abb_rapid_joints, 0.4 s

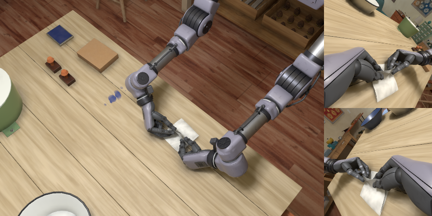R joints 34 -2 52 56 -75 8, 576 -47 34, -41 82 -41, 89 27 -36, 0, tips 15 38 126, 21 52 126, 5 52 126, -12 42 59, -27 39 53. L joints 34 -4 51 53 -73 8, 577 19 34, -41 -81 -41, -89 27 35, 0, tips 16 -38 126, 21 -52 126, 5 -52 127, -12 -42 59, -27 -39 54. Torso joints 712. Base. Camera 973 344 1120, -35 -38 -86, -70 71 -3
T_ROB_R: MoveAbsJ [34.0,-1.6,51.5,55.7,-74.5,7.5], vmax, fine, tool0;
T_ROB_R: g_MoveTo 0.0;
T_ROB_R: Set_thumb [14.5,37.9,126.0];
T_ROB_R: Set_index [20.8,52.0,126.1];
T_ROB_R: Set_middle [5.0,51.5,126.5];
T_ROB_R: Set_ring [-11.6,41.7,59.1];
T_ROB_R: Set_little [-27.5,39.1,53.5];
T_ROB_L: MoveAbsJ [34.4,-4.4,50.6,53.4,-72.7,7.8], vmax, fine, tool0;
T_ROB_L: g_MoveTo 0.0;
T_ROB_L: Set_thumb [15.6,-37.8,126.1];
T_ROB_L: Set_index [20.8,-51.8,126.1];
T_ROB_L: Set_middle [5.0,-51.6,126.5];
T_ROB_L: Set_ring [-11.6,-41.9,58.9];
T_ROB_L: Set_little [-27.5,-39.1,53.7];
Set_torso [711.5];
Set_base [0.0,0.0,0.0];

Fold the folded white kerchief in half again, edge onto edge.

T_ROB_R: MoveAbsJ [35.1,-1.3,49.3,56.0,-74.3,6.9], vmax, fine, tool0;
T_ROB_R: Set_thumb [15.5,50.7,122.3];
T_ROB_R: Set_index [19.8,44.0,123.1];
T_ROB_R: Set_middle [5.0,46.2,123.9];
T_ROB_R: Set_ring [-11.4,41.0,59.7];
T_ROB_R: Set_little [-27.1,38.4,54.2];
T_ROB_L: MoveAbsJ [35.9,-4.5,47.6,53.7,-72.0,7.0], vmax, fine, tool0;
T_ROB_L: Set_thumb [15.9,-50.8,122.3];
T_ROB_L: Set_index [19.9,-43.6,123.3];
T_ROB_L: Set_middle [5.0,-46.4,123.9];
T_ROB_L: Set_ring [-11.4,-41.1,59.5];
T_ROB_L: Set_little [-27.3,-39.2,53.7];
Set_base [0.1,-0.1,0.0];
